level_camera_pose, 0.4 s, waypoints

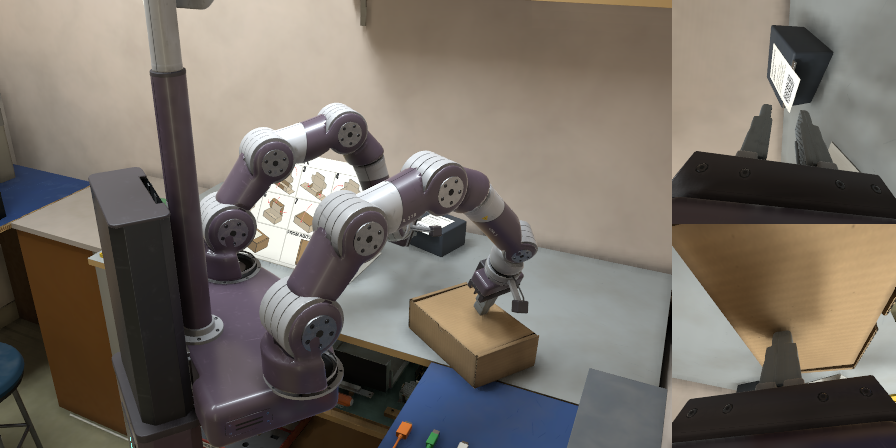R 304 781 1201, -14 91 40, -89 6 -45, 0. L 192 752 1542, 34 40 85, -31 90 -30, 30. Camera 874, 0 44 90, 100 1 0
R576695550486591540411506455000 L548688635534540585469590470030

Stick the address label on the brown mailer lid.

R576694550486591540411506455000 L549691637534540585469590470030
